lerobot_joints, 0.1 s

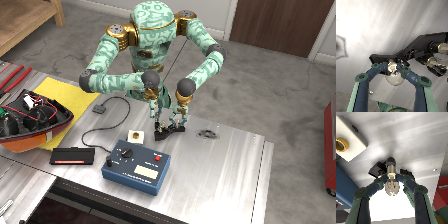R joints 89 45 -64 102 83 -100 -71, 457 -152 80, 14 10 -98, -56 83 0, 9, tips 0 -10 96, 0 10 97. L joints 100 5 -88 69 -92 79 -46, 491 -81 37, 12 -19 -97, -35 -93 14, 9, tips 0 10 95, 0 -9 95. Torso joints 232. Camera 1151 -484 919, -61 33 -72, 43 90 5
{"right_j1.pos": 89.3, "right_j2.pos": 45.4, "right_j3.pos": -64.3, "right_j4.pos": 101.5, "right_j5.pos": 82.9, "right_j6.pos": -99.8, "right_j7.pos": -71.1, "right_grip.pos": 10, "right_thumb_x.pos": 0.0, "right_thumb_y.pos": -9.9, "right_thumb_z.pos": 96.2, "right_index_x.pos": 0.0, "right_index_y.pos": 9.6, "right_index_z.pos": 96.5, "left_j1.pos": 99.9, "left_j2.pos": 5.2, "left_j3.pos": -87.9, "left_j4.pos": 69.1, "left_j5.pos": -91.9, "left_j6.pos": 79.0, "left_j7.pos": -45.8, "left_grip.pos": 10, "left_thumb_x.pos": 0.0, "left_thumb_y.pos": 10.4, "left_thumb_z.pos": 95.0, "left_index_x.pos": 0.0, "left_index_y.pos": -9.1, "left_index_z.pos": 95.4, "t1.pos": 231.5}

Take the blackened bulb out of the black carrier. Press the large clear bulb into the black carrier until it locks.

{"right_j1.pos": 91.9, "right_j2.pos": 44.4, "right_j3.pos": -63.1, "right_j4.pos": 100.2, "right_j5.pos": 84.7, "right_j6.pos": -102.5, "right_j7.pos": -71.0, "right_grip.pos": 0, "right_thumb_x.pos": 0.0, "right_thumb_y.pos": 1.1, "right_thumb_z.pos": 90.2, "right_index_x.pos": 0.0, "right_index_y.pos": -8.4, "right_index_z.pos": 86.5, "left_j1.pos": 100.0, "left_j2.pos": 5.0, "left_j3.pos": -87.9, "left_j4.pos": 68.8, "left_j5.pos": -91.7, "left_j6.pos": 79.1, "left_j7.pos": -45.9, "left_grip.pos": 0, "left_thumb_x.pos": 0.0, "left_thumb_y.pos": -12.9, "left_thumb_z.pos": 80.1, "left_index_x.pos": 0.0, "left_index_y.pos": 23.2, "left_index_z.pos": 71.3, "t1.pos": 231.3}
